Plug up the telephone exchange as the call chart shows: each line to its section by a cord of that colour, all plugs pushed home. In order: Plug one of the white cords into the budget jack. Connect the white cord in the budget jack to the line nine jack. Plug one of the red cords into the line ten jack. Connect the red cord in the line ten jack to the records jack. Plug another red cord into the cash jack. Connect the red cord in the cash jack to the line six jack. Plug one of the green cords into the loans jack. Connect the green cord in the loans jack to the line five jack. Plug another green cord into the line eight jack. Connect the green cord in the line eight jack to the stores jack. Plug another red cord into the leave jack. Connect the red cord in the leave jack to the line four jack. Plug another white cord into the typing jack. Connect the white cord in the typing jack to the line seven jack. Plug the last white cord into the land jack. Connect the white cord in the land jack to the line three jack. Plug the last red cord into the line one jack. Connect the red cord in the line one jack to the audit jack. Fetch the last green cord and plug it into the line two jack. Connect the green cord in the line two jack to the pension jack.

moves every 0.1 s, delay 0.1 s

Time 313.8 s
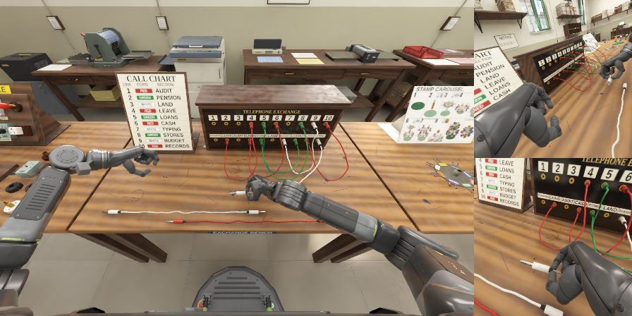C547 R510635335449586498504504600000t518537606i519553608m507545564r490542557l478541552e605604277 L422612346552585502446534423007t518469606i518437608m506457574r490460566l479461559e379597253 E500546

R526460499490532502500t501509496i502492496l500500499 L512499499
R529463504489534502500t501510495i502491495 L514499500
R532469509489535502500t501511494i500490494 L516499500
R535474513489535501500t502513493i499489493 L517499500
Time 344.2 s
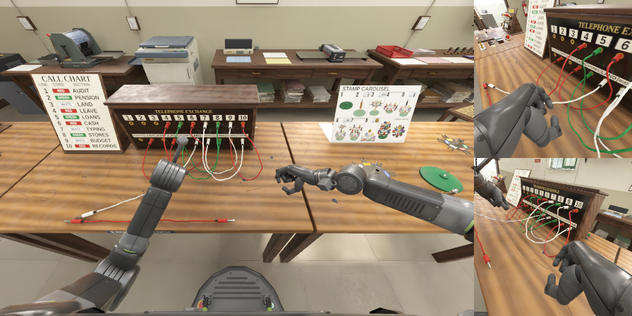C547 R537626335451586490452482586007t517531607i518563608m506543574r490540566l478539560e629570269 L441619348526584547588499452007t518469606i518437608m507457574r490460566l478461559e412623258 E500546

R479513489495504498500 L486494495508536504500e441476463
R479513489495504498500 L486495497508536504500e442468467
R480512490495503499500 L485494499508536504500e443459472
R481511490495503499500 L485494500508535504500e446450480
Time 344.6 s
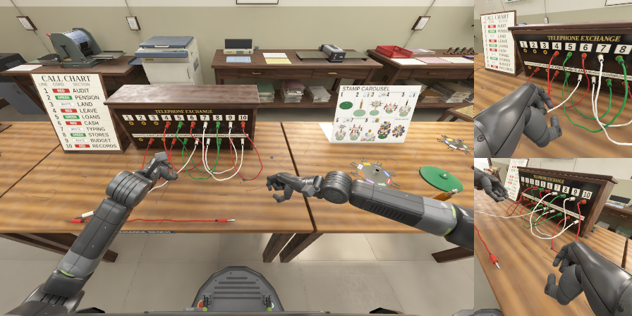C547 R528632330452587487456490589007t517531607i518563608m506543574r490540566l478539560e626576272 L437617346542582538553512416007t518469606i518437608m507457574r490460566l478461559e388610244 E500546

R483510491496503499500 L486494501508534504500
R486509493497502499500 L487495501507531504500
R489508494497502499500 L488496502506528503500
R491506495 L488496503506525503500
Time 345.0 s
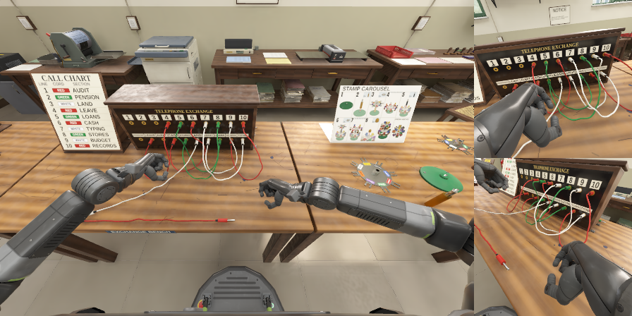C547 R522636326453586483459495591007t517531607i518563608m506543574r490540566l478539560e622582274 L433615345552582524507523403007t518469606i518437608m507457574r490460566l478461559e371587242 E500546

R493505496498501500500 L487496503506523503500e491476510
R494504496498501500500 L488495503505523503500e503504509
R494504496498501500500 L491495501505526503500e512524511
R494504497499501499500 L492495500506527503500e515526518
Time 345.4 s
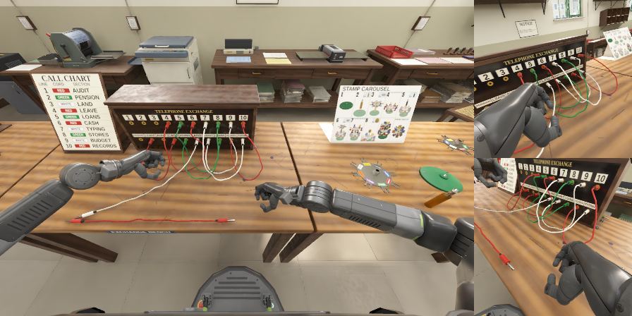C547 R519638324453586482461498592007t517531607i518563608m506543574r490540566l478539560e620585275 L428613346554583511474530408007t518469606i518437608m507457574r490460566l478461559e370585246 E500546

R494503497499501499500 L494495500506523503500
R496502497 L496496500504516502500
R498501498499500500500 L499498499502509501500
hold
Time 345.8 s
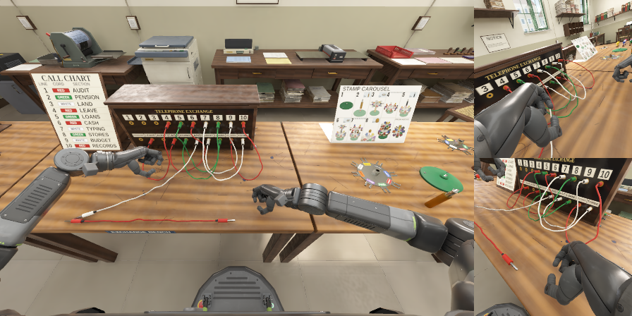C547 R517640323453586481462500593007t517531607i518563608m506543574r490540566l478539560e619587275 L425612345553585502448534422007t518469606i518437608m507457574r490460566l478461559e374590251 E500546

L501499500
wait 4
R501499499 L501499500
hold
hold
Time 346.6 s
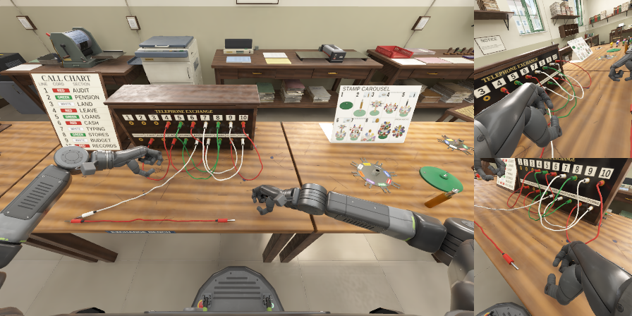C547 R517640323453586480462500592007t517531607i518563608m506543574r490540566l478539560e619587276 L425612345553585501447534423007t518469606i518437608m507457574r490460566l478461559e374590252 E500546

L501499500
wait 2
B500501500
B500505500
B500512500
L499500500 B500519500
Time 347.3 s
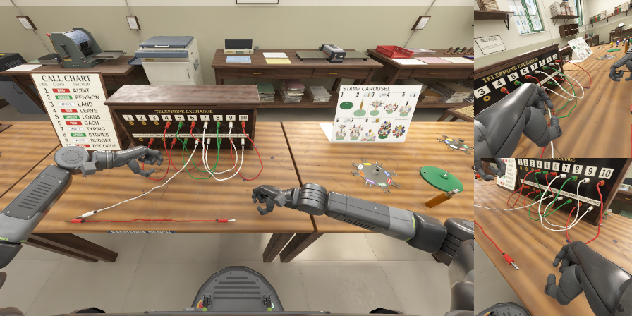C547 R516640323453586480462500592007t517531607i518563608m506543574r490540566l478539560e617587275 L425612345553585501447534423007t518469606i518437608m507457574r490460566l478461559e372590252 E500546

B500524500
B500530500
B500536500
B500542500
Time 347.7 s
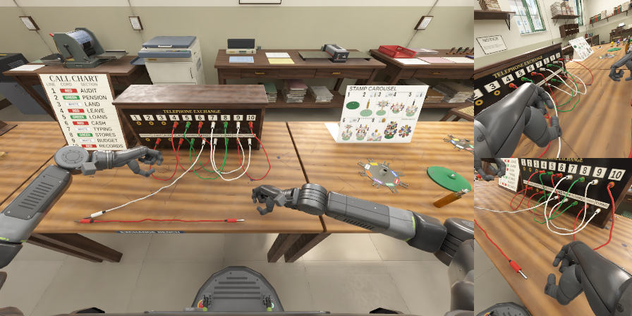C547 R516640323453586480462500592007t517531607i518563608m506543574r490540566l478539560e616587275 L425612345553585501447534423007t518469606i518437608m507457574r490460566l478461559e371590252 E500546

B500546501
B500550501
B500555500
B500559500
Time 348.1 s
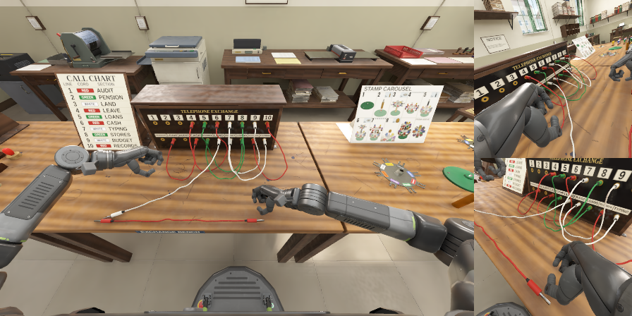C547 R516640323453586480462500592007t517531607i518563608m506543574r490540566l478539560e616587275 L425612345553585501447534423007t518469606i518437608m507457574r490460566l478461559e371590252 E500546

B500562500
B500564500
B500566500
B500566501
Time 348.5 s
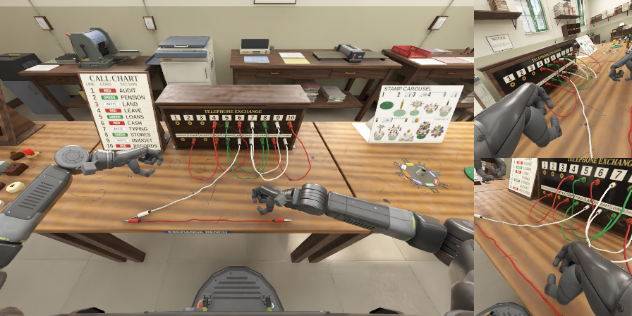C547 R516640323453586480462500592007t517531607i518563608m506543574r490540566l478539560e615587276 L425612345553585501447534423007t518469606i518437608m507457574r490460566l478461559e370590252 E500546

B500566501
B500566500
B500565500
B500565500
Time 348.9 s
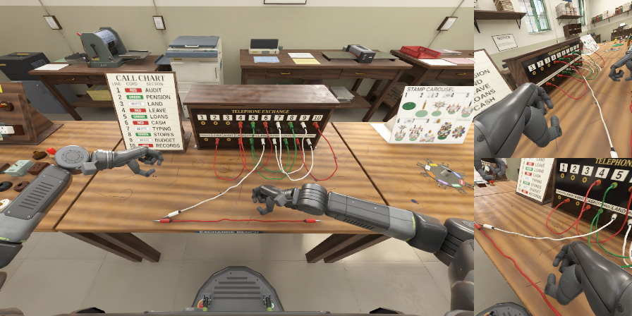C547 R517640323453586480462500592007t517531607i518563608m506543574r490540566l478539560e616587275 L425612345553585501447534423007t518469606i518437608m507457574r490460566l478461559e371590252 E500546

B500563500
B500560500
B500556501
B500553501
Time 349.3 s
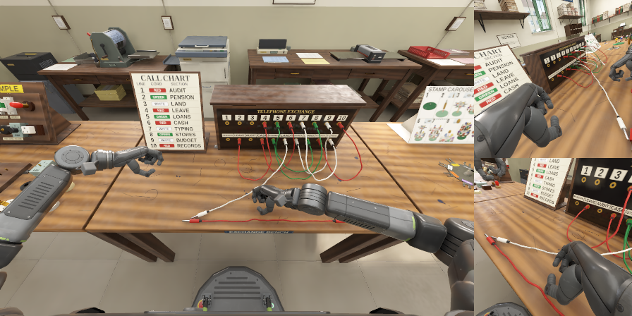C547 R517640323454586480462500592007t517531607i518563608m506543574r490540566l478539560e617587276 L426612345553585501447534423007t518469606i518437608m507457574r490460566l478461559e372590252 E500546

B501548500
B501544500
B500539500
B500533500
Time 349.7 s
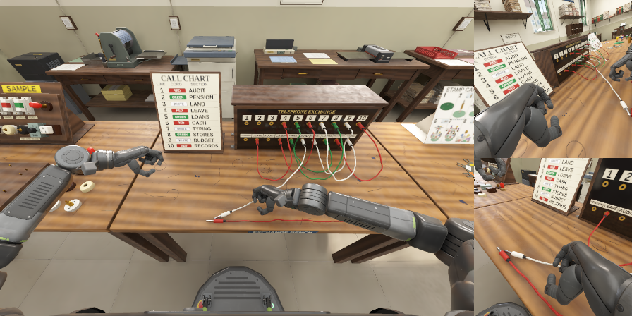C547 R517640323454586480462500592007t517531607i518563608m506543574r490540566l478539560e618587275 L426612345553585501447534423007t518469606i518437608m507457574r490460566l478461559e373590252 E500546

B500527500
B500521500
B500515500
B500508500
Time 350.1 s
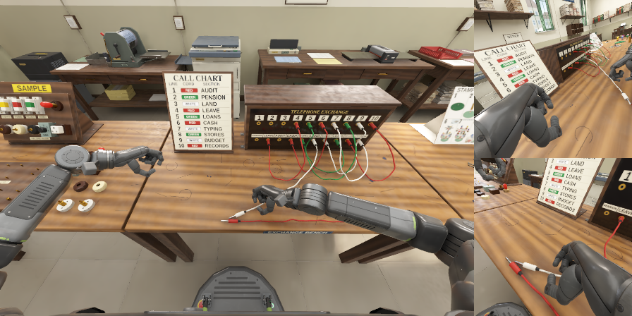C547 R517640323454586480462500592007t517531607i518563608m506543574r490540566l478539560e620587275 L426612345553585501447534423007t518469606i518437608m507457574r490460566l478461559e374590252 E500546

hold
hold
R495505499
R487511498500499500500
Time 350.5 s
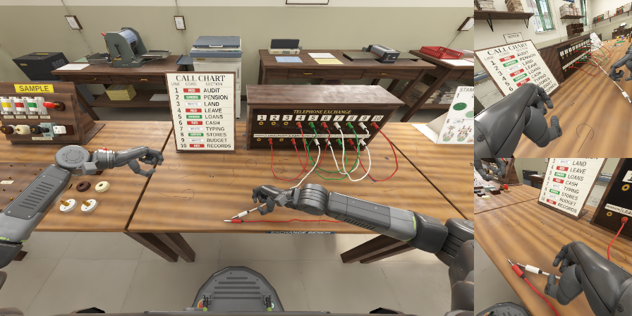C547 R517640323453586481462500593007t517531607i518563608m506543574r490540566l478539560e619588276 L426612345553585501447534423007t518469606i518437608m507457574r490460566l478461559e374590252 E500546

R481516497
R482517497500499500500
R487516498
R494514499501500501500
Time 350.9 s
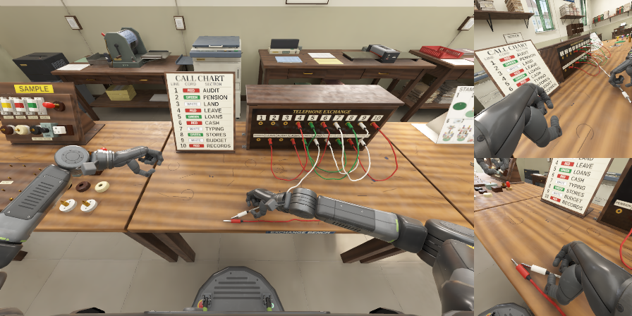C547 R510647321454586480461501592007t517531607i518563608m506543574r490540566l478539560e613594277 L425612345553585501447534423007t518469606i518437608m507457574r490460566l478461559e374590252 E500546

R499512499
R501510500
R501505500
hold
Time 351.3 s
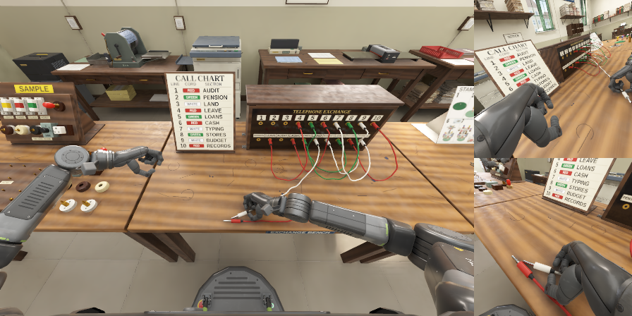C547 R508651321453586480461499592007t518531606i518563608m506543574r490540566l478539560e612596277 L425612345553585501447534423007t518469606i518437608m507457574r490460566l478461559e374590252 E500546

hold
R501502500t500504500i501495500
hold
Ri501495500
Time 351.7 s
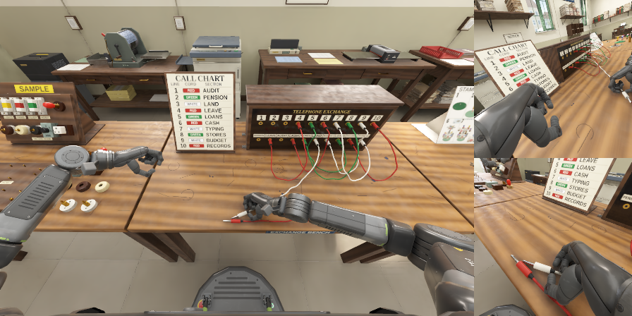C547 R509651321453586480461500592004t518533606i518561608m506543574r490540566l478539560e612596277 L425612345553585501447534423007t518469606i518437608m507457574r490460566l478461559e374590252 E500546

Ri500495500
Rt499502500i500495500
Rt499499500i500499500
Rt500504498i501496498m500500499r500500499l500500498
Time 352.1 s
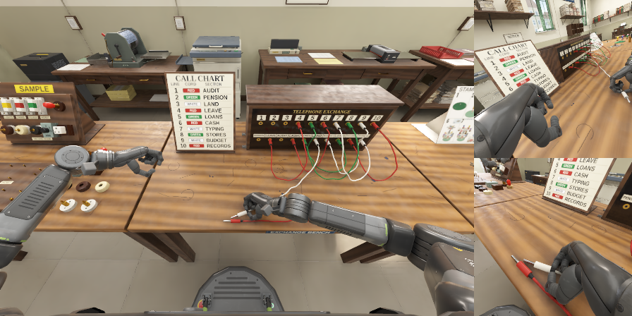C547 R508651321453586481461499592000t518535606i519556608m506543574r490540566l478539560e612596277 L425612345553585501447534423007t518469606i518437608m507457574r490460566l478461559e374590252 E500546

R501502499t500507496i501493496m500500497r500500497l501500497
R501500499t500509496i501491496
R501497499m500500497r500500497l501501497
R501491499i502491495m500500497r500500497
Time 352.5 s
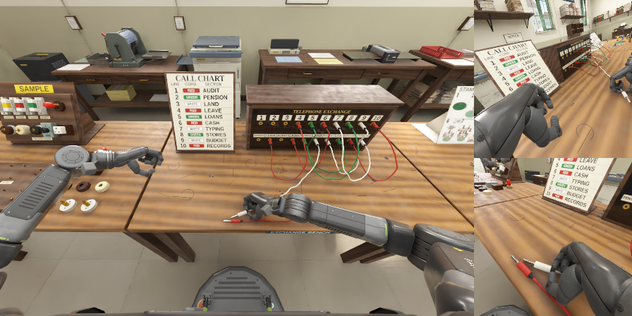C547 R508651321453586481461499592000t518535606i518556608m506543571r490540563l479539557e612596276 L425612345553585501447534423007t518469606i518437608m507457574r490460566l478461559e374590252 E500546

R501485500i502492496m500500497r500500497l500500498
R501480500t501504498i501496498m500500497r500500497l500500498
R501475500t500503499i500497499m500500497r500500497l500500498
R500478500m500500497r500501498l500501498
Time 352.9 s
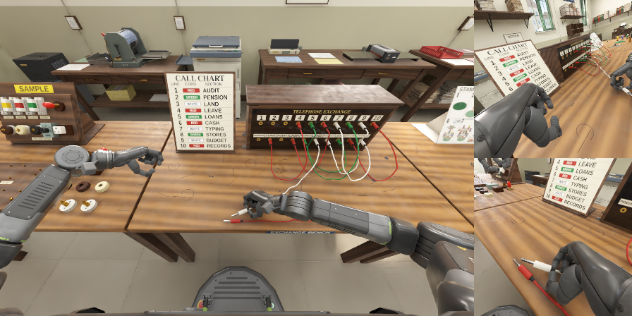C547 R509645321453586480461500592000t518536606i520554608m506543567r490540560l479540554e614594277 L425612345553585501447534423007t518469606i518437608m507457574r490460566l478461559e374590252 E500546

R501488500m500501498
R501497500i501496498r499501499
hold
hold
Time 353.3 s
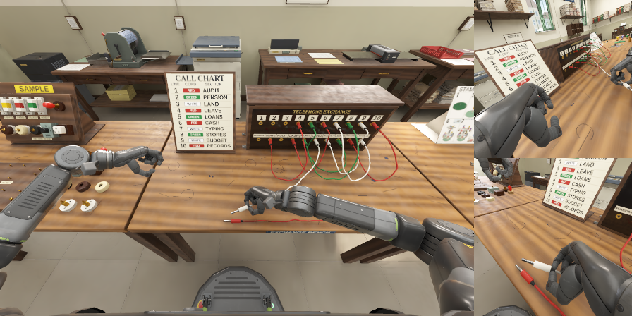C547 R509641321453586480461500592000t517536606i519554608m506544565r490541558l479541552e614593278 L425612345553585501447534423007t518469606i518437608m507457574r490460566l478461559e374590252 E500546

Rr500502499
hold
hold
R505495503498506500500t501506498i501494497m500500499 L503499500
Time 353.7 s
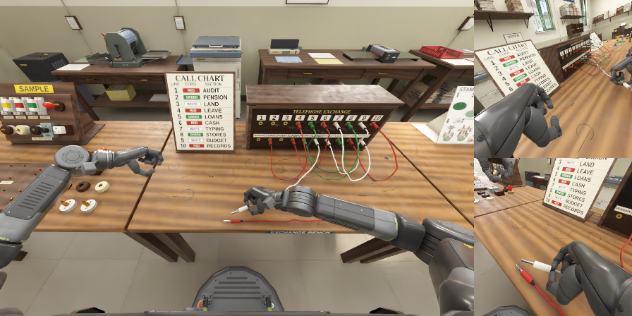C547 R509641321453586480461500592000t517536606i519554608m506544565r490543557l478541552e614593278 L425612345553585501447534423007t518469606i518437608m507457574r490460566l478461559e374590252 E500546

R511490507496514500500l500501499e503498497 L504499500
R518485512494522500500r500500499 L506499500
R522481516492528500500t501506497m500501499 L507499500
R525478517490533500500 L508499500
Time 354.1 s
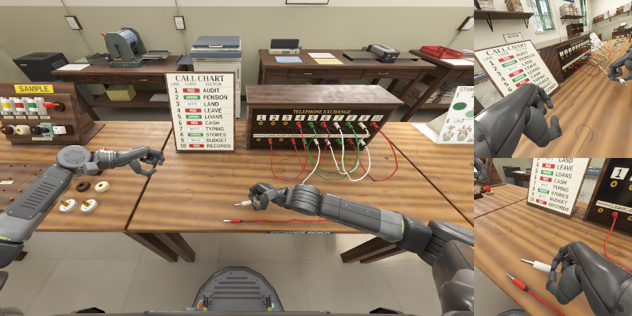C547 R515635326449585487488508599000t518537606i520554608m506545564r490543556l478542551e615592276 L427612345553585501447534423007t518469606i518437608m507457574r490460566l478461559e375591252 E500546

R526477518490535500500t501508496i501492495 L508499500
R526477518490535500500t501509496i501491495 L509499500
R525477519490535500500t501510495i501490494 L510499500
R525476519490536500500t501511494i501489493e488498519 L512499500
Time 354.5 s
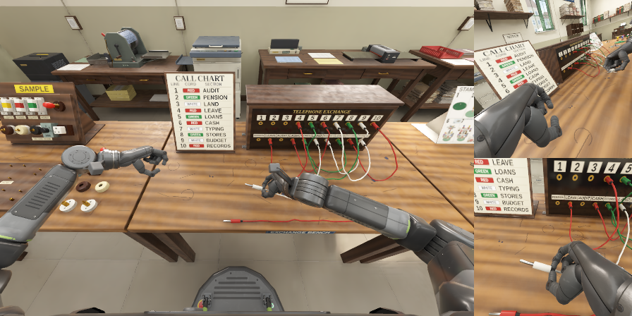C547 R525626335446584502537522590000t518537606i520554608m506545563r490543556l478542551e613593278 L431612345553585501447534423007t518469606i518437608m507457574r490460566l478461559e375591253 E500546

R525476519490536500500t502512493i502488492 L512499500
R525476519490535500500t502513493 L513498500
R525477519489535500500 L513498500
R525477519489535500500e483488528 L513499500
